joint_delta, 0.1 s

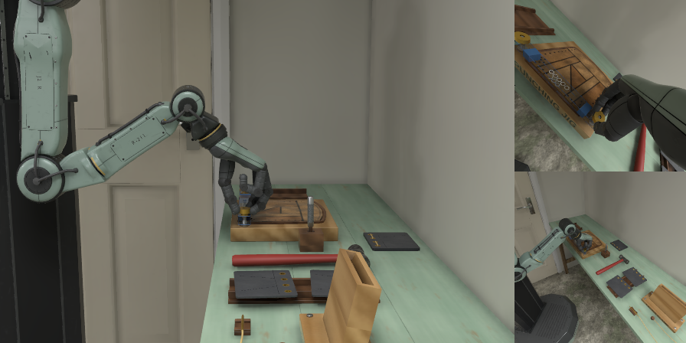R joints -45 -10 134 9 -87 -12, 316 305 896, 0 0 -100, 51 86 0, 17, tips 13 38 147, 32 72 149, 8 77 150, -13 49 71. Torso joints 664. Base. Camera 1330 -673 1210, -69 70 -16, 71 70 0

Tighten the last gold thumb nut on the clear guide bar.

R432491510364506691485t512532488i496486495m499480491r500501497 B500500500
